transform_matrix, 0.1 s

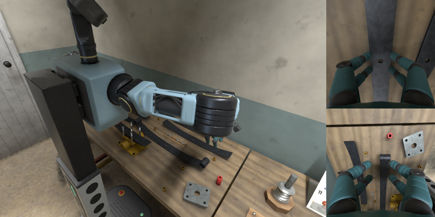R 360 -432 208, 0 0 -100, -100 0 0, 38, tips 19 -27 131, 19 27 131, -19 27 131, -19 -27 131. L 362 317 18, 0 0 -100, 100 0 0, 37, tips 19 27 131, 19 -26 131, -19 -26 131, -19 27 131. Base. Camera -244 -630 740, 65 56 -52, 66 -75 2
right matrix: -0.003 -1.000 0.004 0.360 -1.000 0.002 -0.002 -0.432 0.002 -0.004 -1.000 0.208; gripper: 0.038; thumb: 0.019 -0.027 0.131; index: 0.019 0.027 0.131; middle: -0.019 0.027 0.131; ring: -0.019 -0.027 0.131
left matrix: -0.001 1.000 0.003 0.362 1.000 0.001 0.000 0.317 0.000 0.003 -1.000 0.018; gripper: 0.037; thumb: 0.019 0.027 0.131; index: 0.019 -0.026 0.131; middle: -0.019 -0.026 0.131; ring: -0.019 0.027 0.131
base: 0.000 0.000 0.000

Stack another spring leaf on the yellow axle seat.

right matrix: -0.003 -1.000 0.003 0.361 -1.000 0.003 -0.002 -0.432 0.002 -0.003 -1.000 0.208
left matrix: -0.001 1.000 0.002 0.361 1.000 0.001 -0.001 0.317 -0.001 0.002 -1.000 0.014; gripper: 0.019; thumb: 0.019 0.022 0.131; index: 0.019 -0.022 0.131; middle: -0.019 -0.022 0.131; ring: -0.019 0.022 0.131
